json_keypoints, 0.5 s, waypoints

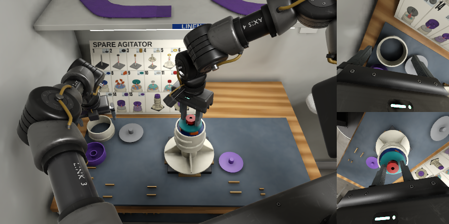R 516 -12 213, 0 0 -100, 81 59 0, 39. L 738 263 86, 26 -2 -97, -9 -100 0, 110. Base. Camera 27 222 814, 65 -22 -73, -34 -94 -2
{"right": {"points": [516.1, -11.7, 332.7, 492.7, -29.4, 212.7, 540.1, 5.3, 212.7]}, "left": {"points": [707.2, 266.1, 201.5, 731.8, 198.4, 85.6, 744.1, 327.8, 85.6]}, "base": [0.0, 0.0, 0.000]}

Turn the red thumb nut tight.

{"right": {"points": [515.9, -11.3, 332.9, 507.6, -39.4, 212.9, 524.8, 16.7, 212.9]}, "left": {"points": [707.5, 265.6, 201.5, 732.2, 198.0, 85.6, 744.5, 327.4, 85.6]}, "base": [-0.3, 0.0, 0.000]}
